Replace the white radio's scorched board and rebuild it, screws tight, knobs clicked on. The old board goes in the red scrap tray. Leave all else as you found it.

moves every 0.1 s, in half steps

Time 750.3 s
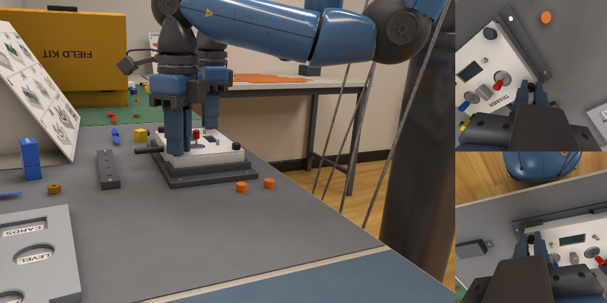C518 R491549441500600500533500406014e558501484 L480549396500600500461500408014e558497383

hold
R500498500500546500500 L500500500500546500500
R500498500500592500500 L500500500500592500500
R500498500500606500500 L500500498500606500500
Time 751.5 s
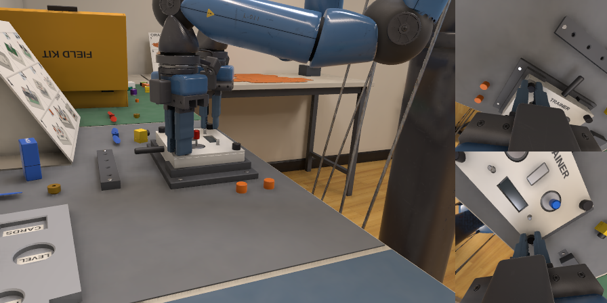C518 R491549441500600500402500520014e558500484 L480549396500600500440500580014e559497383

R500498502500608500500 L498500500500608500500
R500498500500608498500 L498500500500608500500
R500498500500608498500 L498500500500608500500
R500498500500606500500 L498500500500608502500
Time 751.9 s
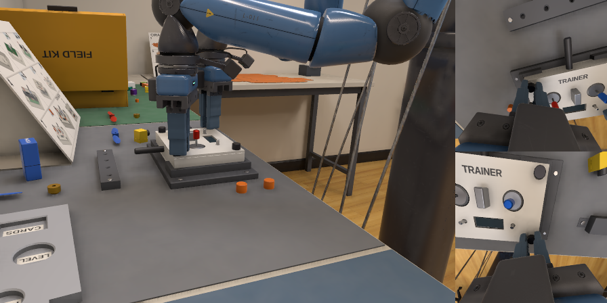C518 R491549441500600500449500586014e558500484 L480549396500600500519500598014e558497383

R500498500500606500500 L498500500500608502500
R500498500500608500500 L498500500500606500500
R500498500500608500500 L498500501500608500500
R500498500500606500500 L498500501500608500500
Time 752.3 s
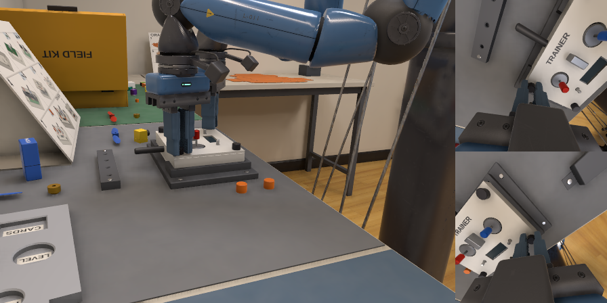C518 R491549441500600500528500596014e558500484 L480549395500600500585500553014e559497383

R500498500500608500500 L498500501500608500500
R500498500500608500500 L498500501500608500500
R500498500500608500500 L498500501502608500500
R500498500500608500500 L498500501502608500500
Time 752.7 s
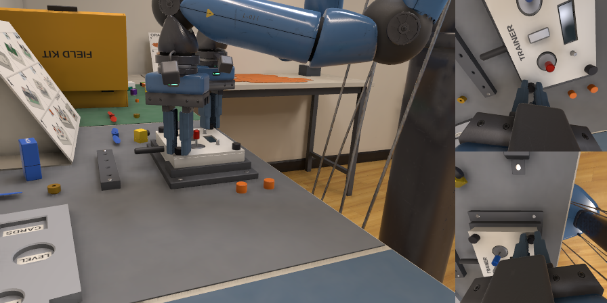C518 R491549441500600500585500553014e558501484 L480549395500600500599500483014e558497383

R500498500500608500500 L500500502500608500500
R500498500500608500500 L500500502500608500500
R500498500500606500510 L500500502500606500510
R500498500500608500508 L500500502500606500508
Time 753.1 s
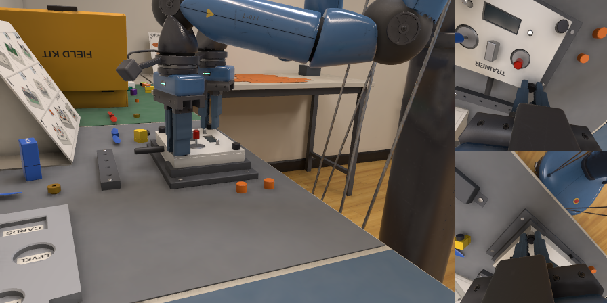C518 R491549441500600500593500463016e558501484 L480549395500600500545500411015e559497383

R500498500500594500500 L500500500500594500500
R500500500500516500500 L500500500500516500500
R500500500500434500500 L500498500500434500500
R500500500500398500500 L500498500500398500500
